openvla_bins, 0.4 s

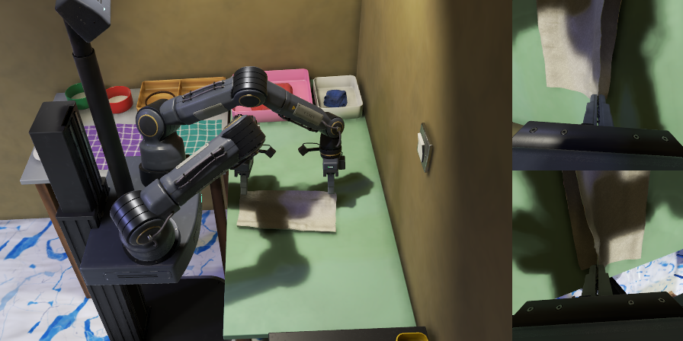R -39 64 1864, -1 90 43, -12 43 -90, 2. L 243 61 1843, 7 90 42, 12 -43 89, 2. Base. Camera 1368, -6 -73 -68

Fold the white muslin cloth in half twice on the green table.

130 138 145 122 127 129 13 129 141 142 121 128 129 0 128 128 128
